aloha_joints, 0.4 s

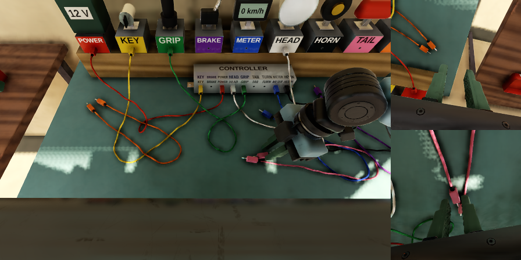R joints 113 60 -98 131 87 -66 -28, 374 -185 36, -4 30 -95, -99 -14 0, 18. L joints 112 83 -65 124 88 -91 40, 440 402 200, 31 -1 -95, 1 100 -1, 27. Torso joints 376. Base. Head 0 60. Camera 192 0 461, 50 0 -87, 0 -100 0
[1.963, 1.455, -1.138, 2.166, 1.539, -1.590, 0.690, 0.25, 1.972, 1.054, -1.706, 2.288, 1.523, -1.156, -0.496, 0.17, 0.376, 0.000, 0.000, 0.000, 0.002, 1.051]

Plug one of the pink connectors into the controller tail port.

[1.963, 1.455, -1.138, 2.166, 1.539, -1.590, 0.690, 0.25, 1.937, 1.049, -1.721, 2.265, 1.494, -1.135, -0.540, 0.17, 0.376, 0.000, 0.000, 0.000, 0.003, 1.051]
